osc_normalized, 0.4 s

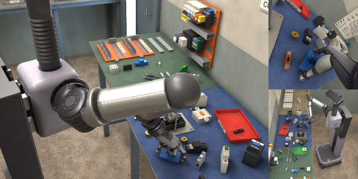R 364 -215 19, 0 0 -100, 58 -82 0, 81, tips 13 -8 104, 20 86 105, 5 87 105, -9 34 55. Base. Camera -148 -757 792, 46 70 -55, 83 -55 0

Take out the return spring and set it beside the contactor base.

[0.003, 0.005, 0.132, 0.000, 0.000, 0.000, -1.00, 0.000, 0.000, 0.000, 0.000, 0.000, 0.000, 0.000, 0.000, 0.000, 0.000, 0.000, 0.000, 0.000, 0.000, 0.000]
